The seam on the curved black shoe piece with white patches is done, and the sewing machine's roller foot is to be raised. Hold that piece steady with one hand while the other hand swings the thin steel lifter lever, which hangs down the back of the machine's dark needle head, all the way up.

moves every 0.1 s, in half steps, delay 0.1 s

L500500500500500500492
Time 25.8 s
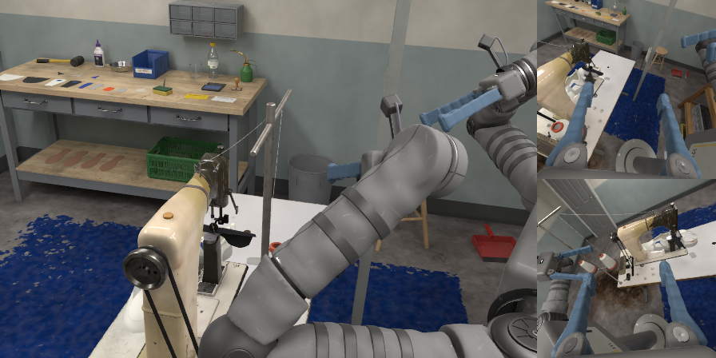C527 R586587487414550489506531595124e647611556 L551599451495550587600502505124e497620366

L495508502501504503500
L487518505499508506474
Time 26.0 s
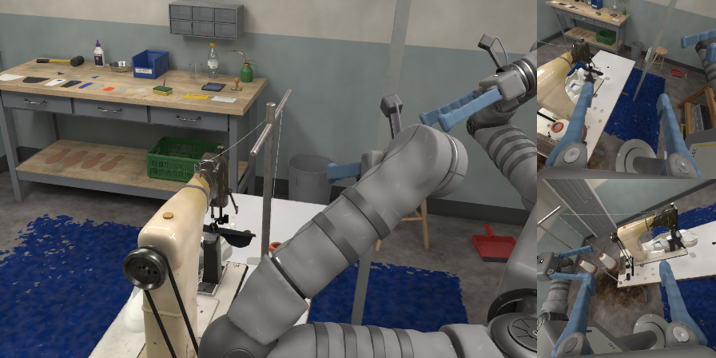C527 R586587487414550489506531595124e647611556 L551599451495550587600502504119e497620366

L474540507500518513500
L462560508500526522480
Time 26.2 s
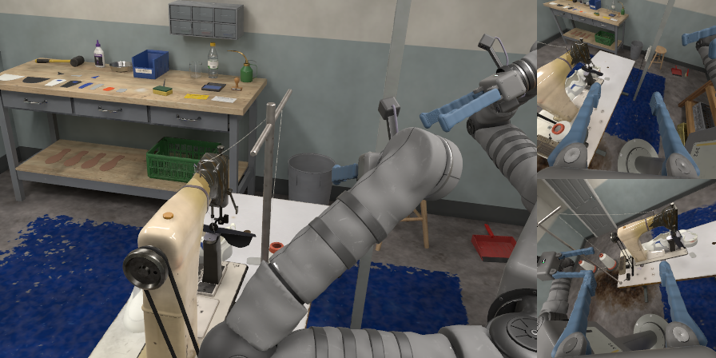C527 R586587487414550489506531595124e647611556 L549601452497550587600505501098e497624364

L456580507502534528500
L454588504503536530473
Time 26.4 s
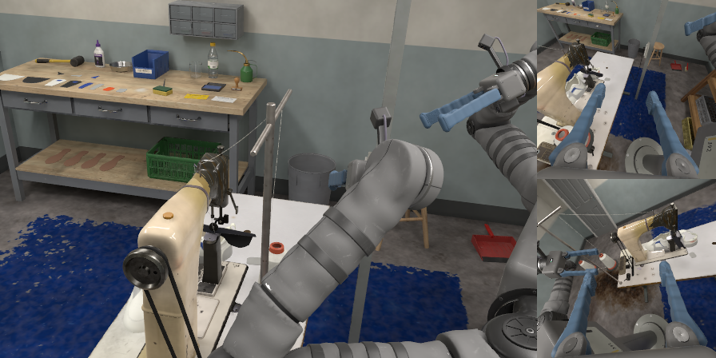C527 R586587487414550489506531595124e647611556 L546606453500550587599511494078e497628362

L459596497503538530500e534618418
L464598491505538531488e543610414
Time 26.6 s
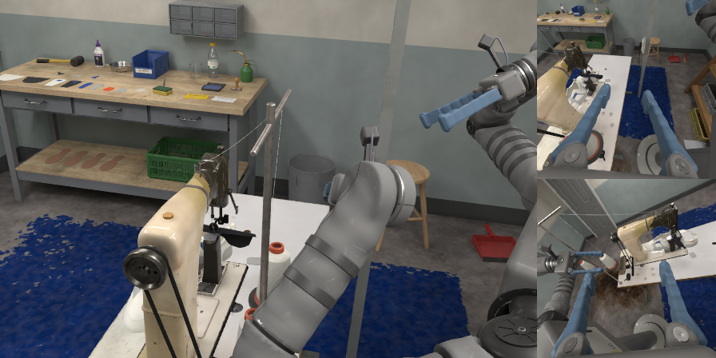C527 R586587487414550489506531595124e647611556 L542613453505549587597519483055e499639355

L474600480505538529500e553604406
L485600468509540527500e564594398
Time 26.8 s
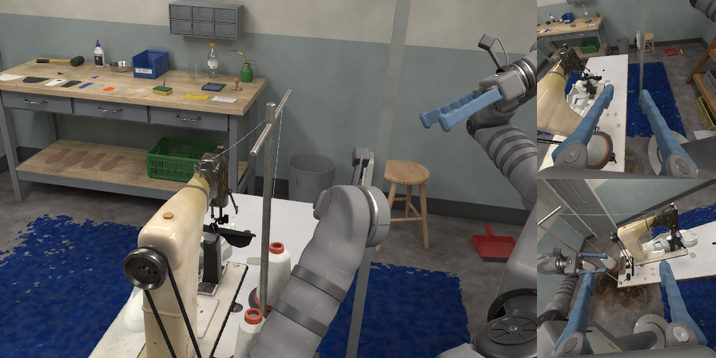C527 R586587487414550489506531595124e647611556 L539624452512549587591530470051e504653344

L504590451511542519500e575584394
L524576434512544508500e582576398
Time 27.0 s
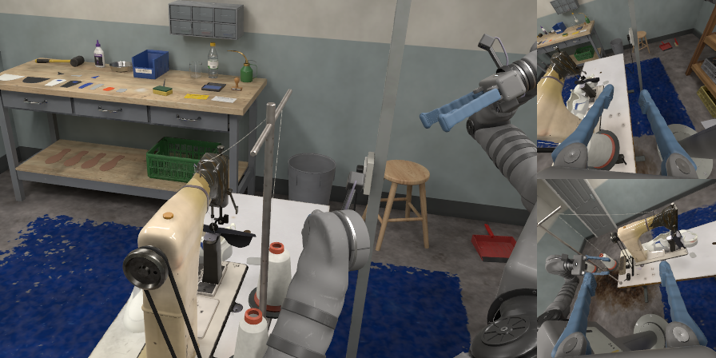C527 R586587487414550489506531595124e647611556 L539632448520547586584537460051e511660335

L544554421512542495500e585570410
L559534418512540484500e584568430
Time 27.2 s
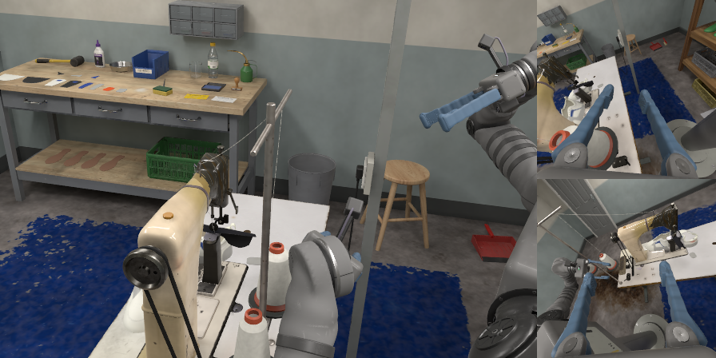C527 R586587487414550489506531595124e647611556 L542637442530544585578539452051e518667327

L565516418513536473500e583572450
L568508422514534467500e585576468
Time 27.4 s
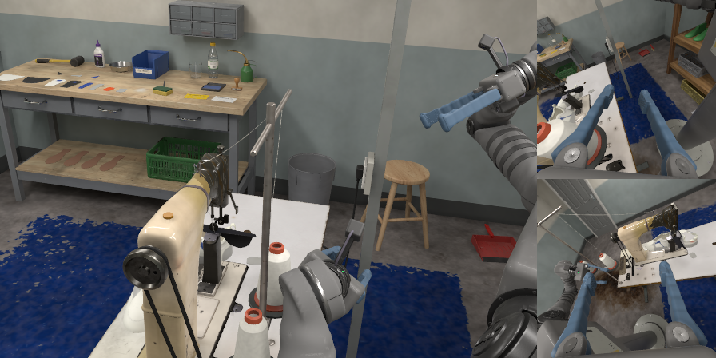C527 R586587487414550489506531595124e647611556 L546639437539540583576537446051e522670324

L565504427514530462500
L561502432513526460500
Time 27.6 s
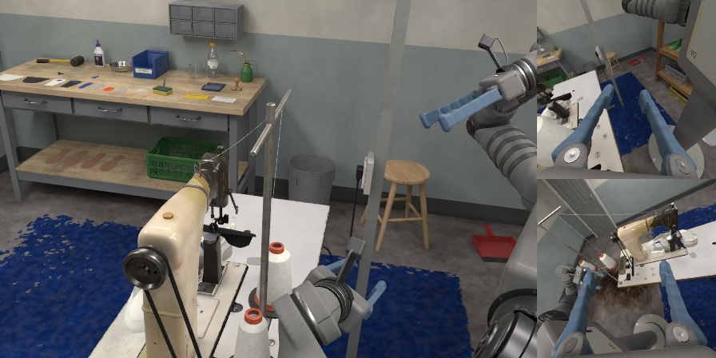C527 R586587487414550489506531595124e647611556 L551639430550532580574533441051e529676320

L555500438514522458500
L548498443513520455500
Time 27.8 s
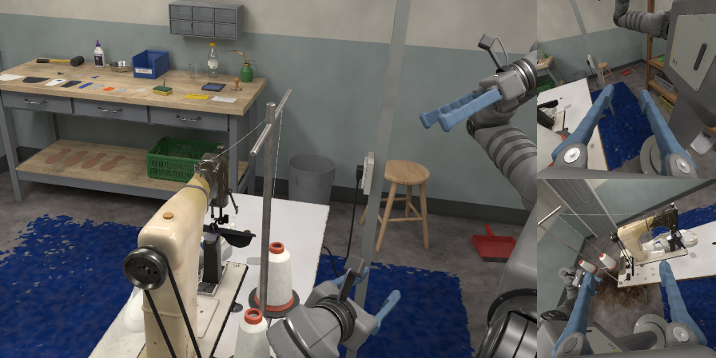C527 R586587487414550489506531595124e647611556 L556640425559522578573527437051e537683319

L542498452514516453500
L534496459512514453500
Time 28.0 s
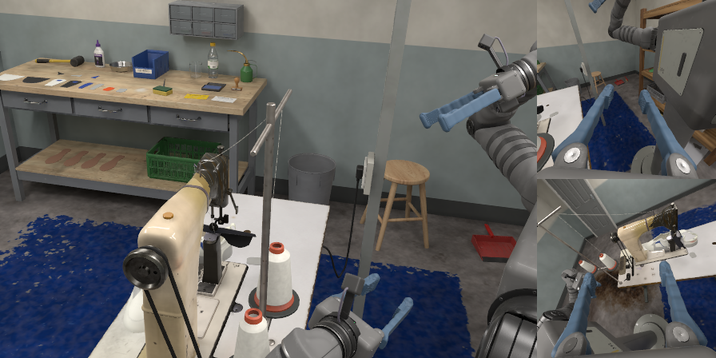C527 R586587487414550489506531595124e647611556 L560639420565511576573520435051e545689318

L528496467512512453500
L522494473512510453500
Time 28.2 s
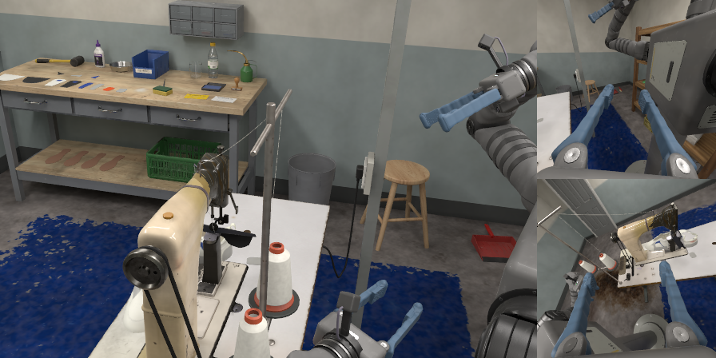C527 R586587487414550489506531595124e647611556 L563639416568499574573513433051e554694318

L517494479512510453500
L512492486512508453500
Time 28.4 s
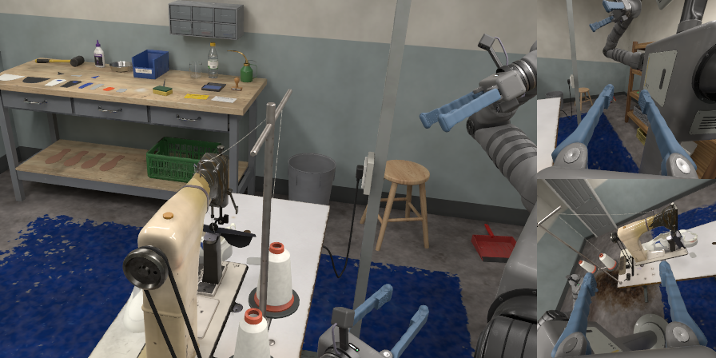C527 R586587487414550489506531595124e647611556 L565639414569486571573505431051e563698319

L508494493511508452500
L504494497510508453500
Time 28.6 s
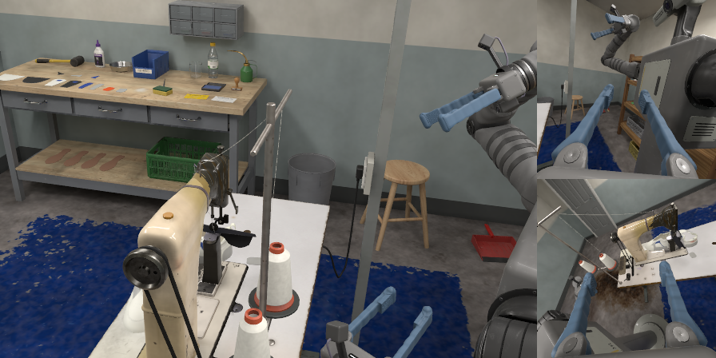C527 R586587487414550489506531595124e647611556 L566638413567474569571498430051e570701320

L499494502508506453500
L495496506508506453500
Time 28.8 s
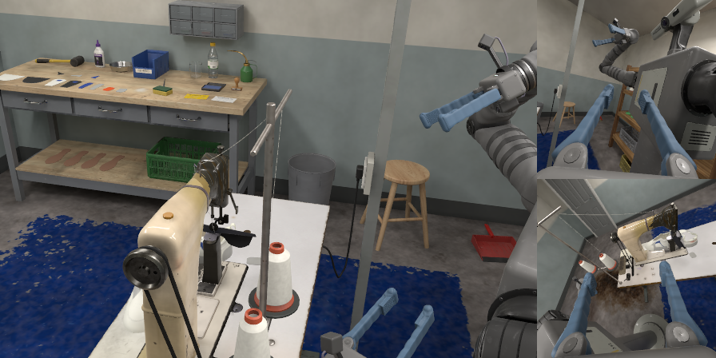C527 R586587487414550489506531595124e647611556 L566638413565463567569490428051e577704322

L491498513508506453500
L489498517508506453500
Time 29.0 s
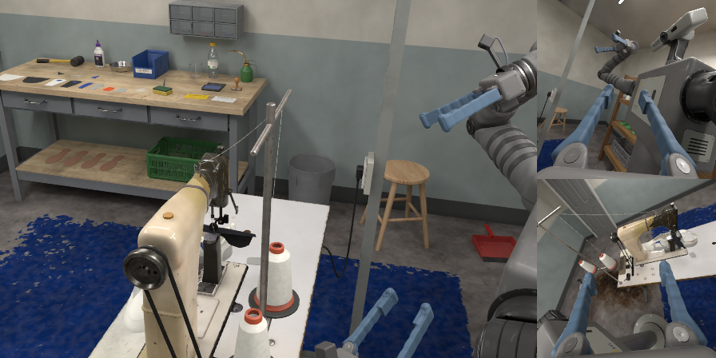C527 R586587487414550489506531595124e647611556 L565637414558450564564480426051e586707326

L485500522506506452500
L483500525504506451500
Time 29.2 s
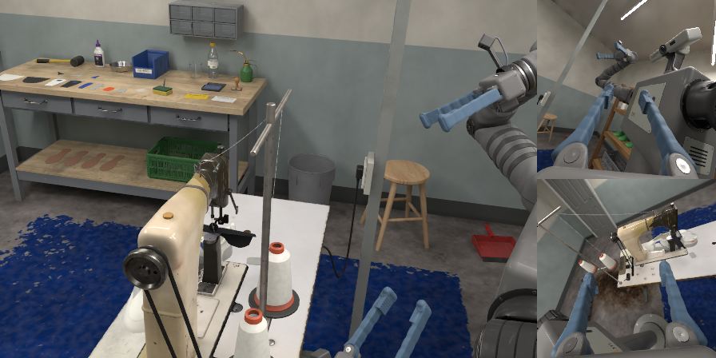C527 R586587487414550489506531595124e647611556 L564637415554443562561475425051e589707327

L480504530502506452500
L477504538502506452500
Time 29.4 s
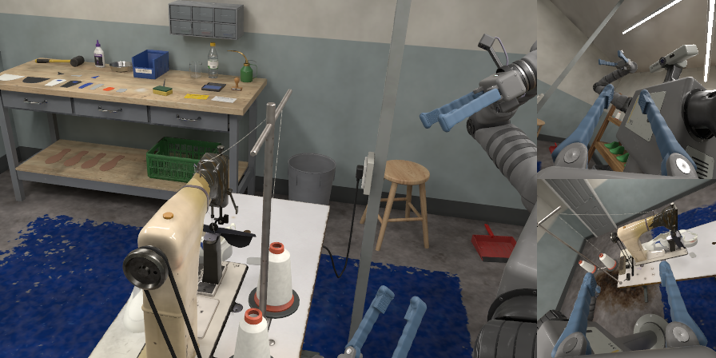C527 R586587487414550489506531595124e647611556 L563637418544433560554466423051e597709332

L474508543499508453500
L471510550497508452500
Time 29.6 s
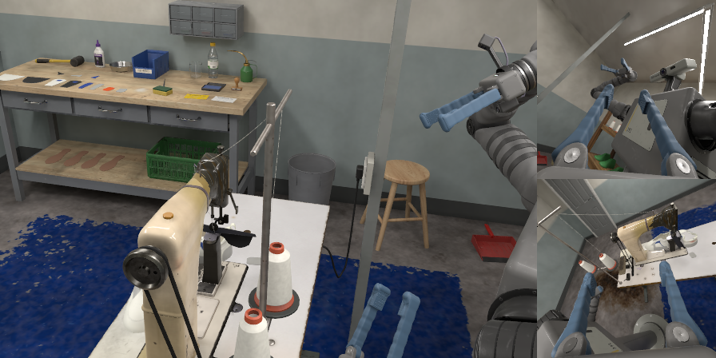C527 R586587487414550489506531595124e647611556 L561638420537429559549461422051e599709333

L467514557493508452500
L464516565490506453500
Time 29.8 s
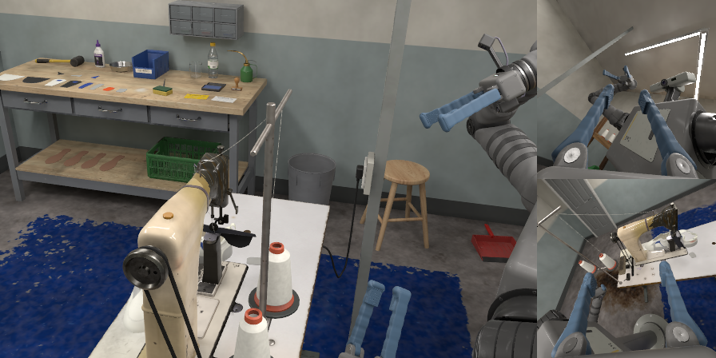C527 R586587487414550489506531595124e647611556 L558638425529424559541454421051e603710336

R493506505 L457520573487506454500e530506539
R482518513502500501500 L452524579485504454500
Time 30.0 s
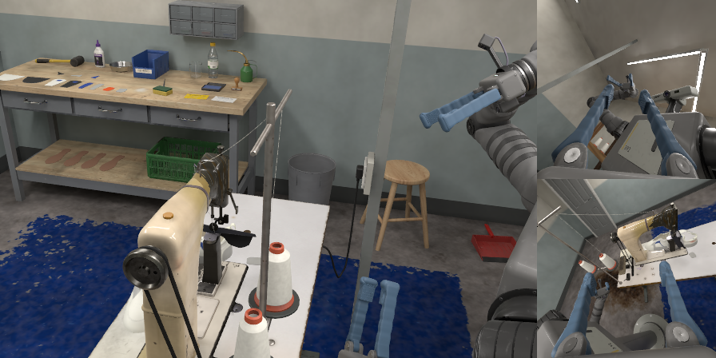C527 R586587487414550489506531595124e647611556 L555640430519423560532447422051e606711339

R462538528504502500500 L447528585481504453500
R441558542506504501486 L444534591478504454500
